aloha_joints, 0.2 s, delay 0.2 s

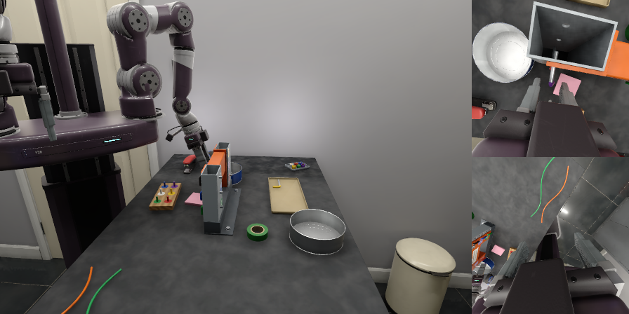R joints -16 0 7 124 0 49 16, 331 -111 369, 0 0 -100, 0 -100 0, 94. L joints 103 -3 73 118 -39 -25 -15, 73 389 128, 21 25 -95, 76 -65 0, 40. Torso joints 809. Base. Camera 927 -55 501, -77 53 -35, 57 82 -1
[1.801, -0.056, 1.279, 2.059, -0.682, -0.428, -0.269, 0.43, -0.276, 0.003, 0.124, 2.158, 0.001, 0.857, 0.276, 1.00, 0.809, 0.000, 0.000, 0.000]

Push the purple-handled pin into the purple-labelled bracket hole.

[1.794, -0.045, 1.310, 2.025, -0.658, -0.434, -0.287, 0.43, -0.277, 0.004, 0.124, 2.158, 0.000, 0.857, 0.277, 1.00, 0.809, 0.000, 0.000, 0.000]
